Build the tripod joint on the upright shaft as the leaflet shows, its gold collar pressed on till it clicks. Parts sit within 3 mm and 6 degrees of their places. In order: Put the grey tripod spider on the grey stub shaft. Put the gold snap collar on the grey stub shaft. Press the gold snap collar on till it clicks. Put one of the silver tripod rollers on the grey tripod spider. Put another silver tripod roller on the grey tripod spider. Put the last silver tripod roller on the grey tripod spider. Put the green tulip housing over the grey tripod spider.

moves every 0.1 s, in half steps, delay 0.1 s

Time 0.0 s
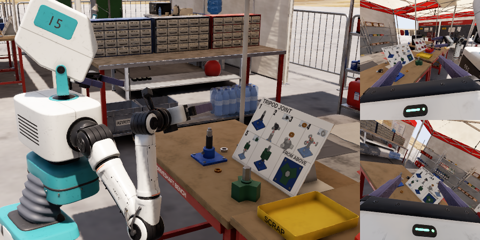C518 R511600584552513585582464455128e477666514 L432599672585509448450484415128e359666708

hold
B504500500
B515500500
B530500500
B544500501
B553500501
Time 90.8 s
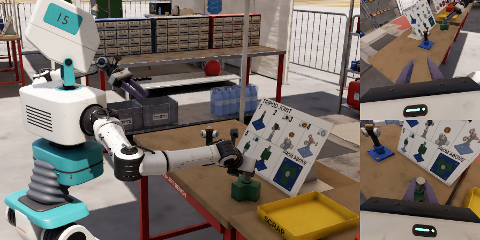C518 R562663600539559570587500451026e465622526 L458630736576553463456501410047e334613754

R499426510e503494501
R491420528e505488501
R484428551502502499500e508480502
R479434575e517480506
R476440586501502497500e524482514
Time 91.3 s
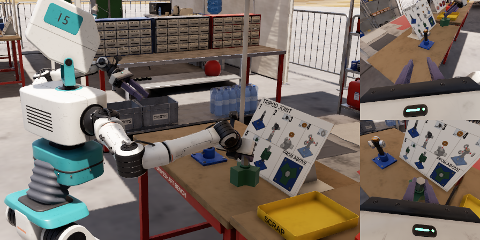C518 R561648605539561569587500451026e467618526 L458629736576553463456501410047e334613754

R477442590501502497500
R475442591502502499500
R474442590502502499500
R474442590
R472442591503502498500
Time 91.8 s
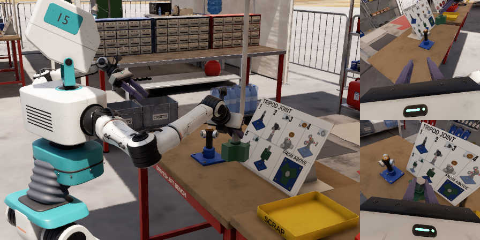C518 R554635630541562567586499449026e477613531 L458630736576553463456501410047e334613754

R470442592505502497500
R469440590508502498500
R467442589
R467446589506500499500
R465452590508500498500
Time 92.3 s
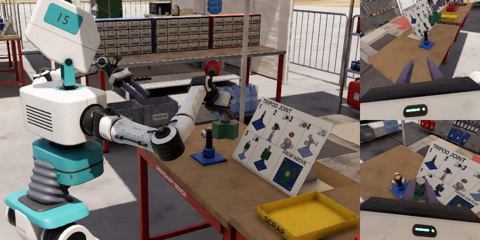C518 R547622654543560567585500447026e494613545 L458630736576553463456501410047e334613754

R462474590505502497500
R458500587502504499500e545506580
R462518581498504501500e537502571
R468524568
R478524541500502500500
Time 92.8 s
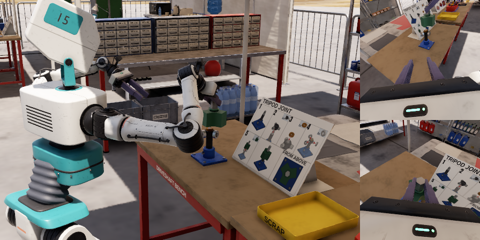C518 R537620679545559567583500444026e508615567 L458630737576553463456501410047e334613754

R489520516
R496508500
R498498497
hold
hold
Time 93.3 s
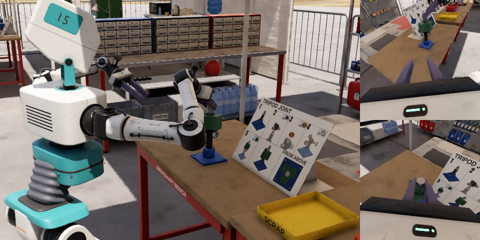C518 R534626685545560566582500443026e510616572 L458630737576553463456501410047e334613754

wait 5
R496490498
hold
hold
hold
R497494499
R497498499
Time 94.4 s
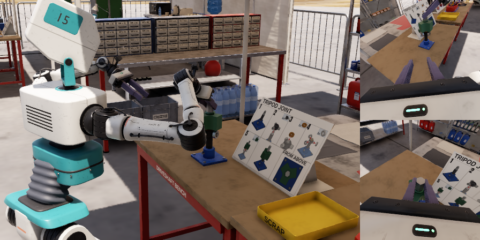C518 R534625685545560566582500443026e510616572 L458630737576553463456501410047e334613754

R497502502
R498504501501500497500
R497504499
R496504498502498499500
R498502497
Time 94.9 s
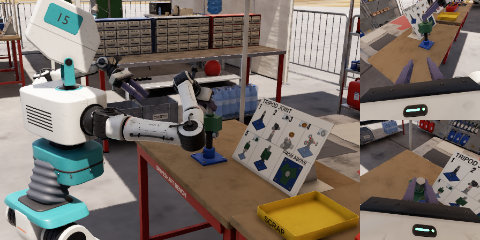C518 R534628685546559566583499444026e510617572 L458630737576553463456501410047e334613754

R498504497
R497504499
R497504499
R497504499
R496504498
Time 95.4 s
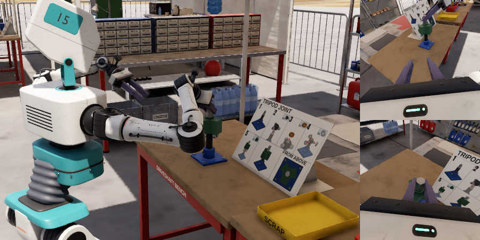C518 R534631685545559567583500444026e510617570 L458630737576553463456501410047e334613754

R496504498
R499504498
R499504498
R498504497
R496502498
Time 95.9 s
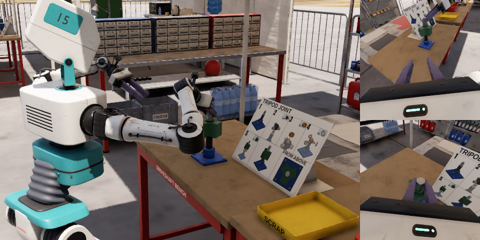C518 R534634685545559567583500444026e509618569 L458630737576553463456501410047e334613754

R496504498
R499504498
R499504498
R499504498
R496504498
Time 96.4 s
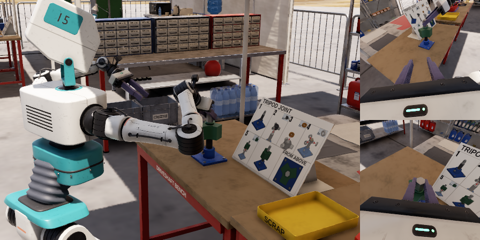C518 R534637685545559567583500444026e509619568 L458630737576553463456501410047e334613754

R496504498
R497504499
R497504499
R496504498
hold
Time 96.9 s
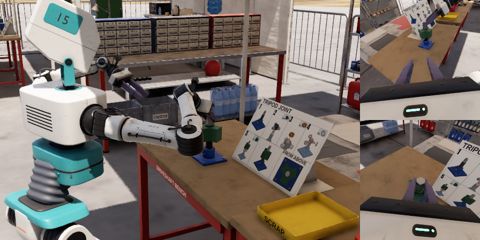C518 R534639685546559567583500444026e508619567 L458629736576553463456501410047e334613754

hold
R499494498500500500500
hold
hold
hold
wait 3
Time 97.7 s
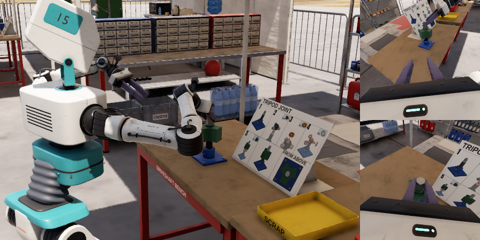C518 R534639685545559567583500444026e508619567 L458630737576553463456501410047e334613754

hold
R499498498500500500524
hold
hold
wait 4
R499502498
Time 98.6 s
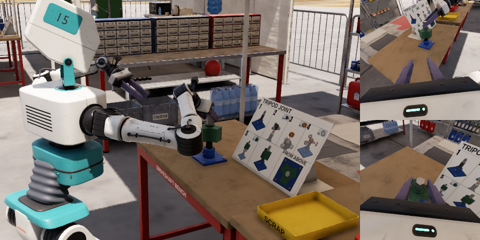C518 R534639685546558567583500444050e508619567 L458629736576553463456501410047e334613753

R498498497
R494484494498500501500
R492466491
R491452489
R493442483
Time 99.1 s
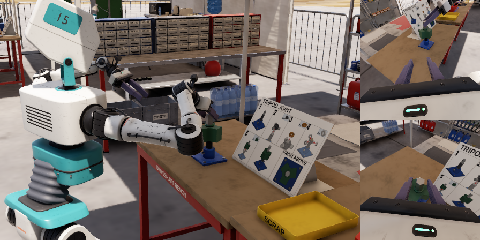C518 R533635684545559567583500444050e508618567 L458630736576553463456501410047e334613754

R505434476502496499500
R521428469502492499500
R537424460503488498500
R546424456503484498500
R552424455503484498500
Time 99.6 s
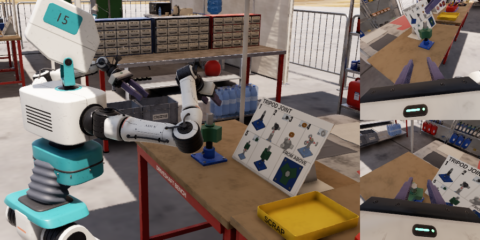C518 R538615675541557571587500450050e506614562 L458630736576553463456501410047e334613754

R552424455503484498500
R554426454503484498500
R554426454503486498500
R547434461502488499500
R536448470502490499500
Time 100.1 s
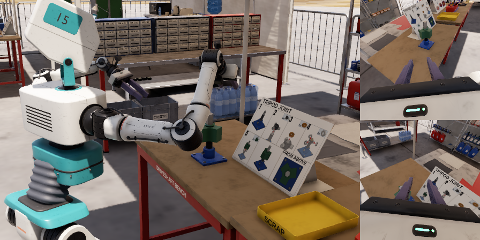C518 R551596664531555578593500463050e507613564 L458629736576553463456501410047e334613754

R522470482501494497500
R511488491
R503496498
hold
R500500500500500500500
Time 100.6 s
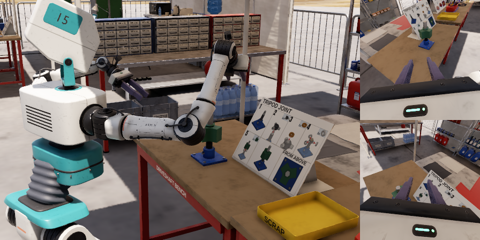C518 R556589659527554580595500468050e508611568 L458629736576553463456501410047e334613754

hold
hold
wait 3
R501502502
R501504502
hold
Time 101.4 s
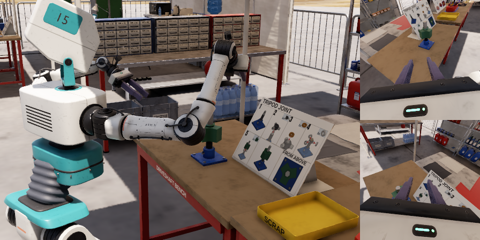C518 R556589659527554580595500468050e508611568 L458629736576553463456501410047e334613754

hold
hold
hold
hold
hold
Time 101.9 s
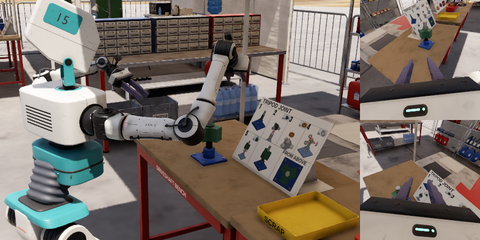C518 R556589659527554580595500468050e508611568 L458629736576553463456501410047e334613754

hold
hold
hold
hold
hold
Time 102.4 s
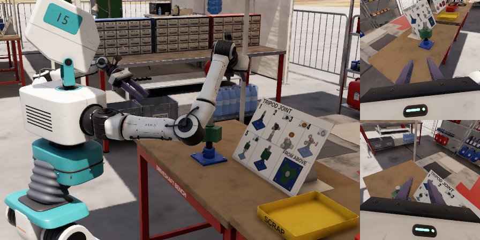C518 R556589659527554580595500468050e508611568 L458629736576553463456501410047e334613754

done
